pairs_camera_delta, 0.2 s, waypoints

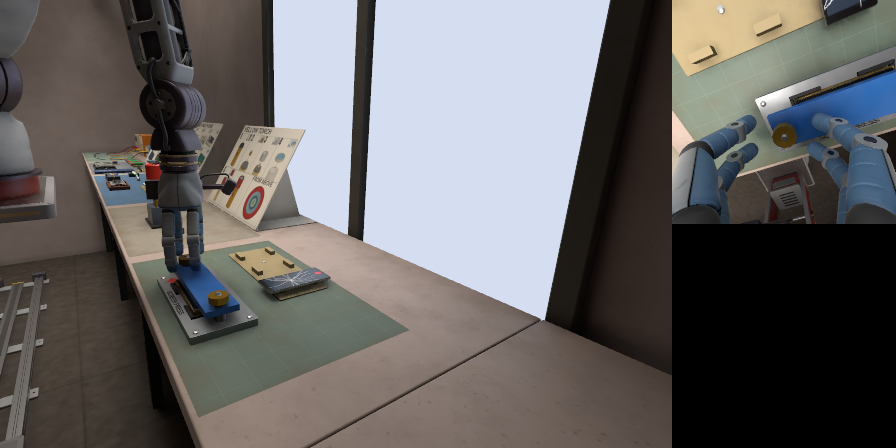R -264 56 651, -3 96 27, 28 27 -92, 61, tips 18 -38 147, 18 39 146, -18 36 147, -18 -40 147. Base. Camera 290, 3 -96 -27

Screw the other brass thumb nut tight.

position x=+0 y=-15 z=-4 rotation rx=+0.1 ry=-1.5 rz=-0.4 grip=-1 thumb thumb_x=+0 thumb_y=+0 thumb_z=+0 index index_x=+0 index_y=+0 index_z=+0 middle middle_x=+0 middle_y=+1 middle_z=+0 ring ring_x=+0 ring_y=+1 ring_z=+0 | base forward=+0 left=+0 turn_left=+0.0
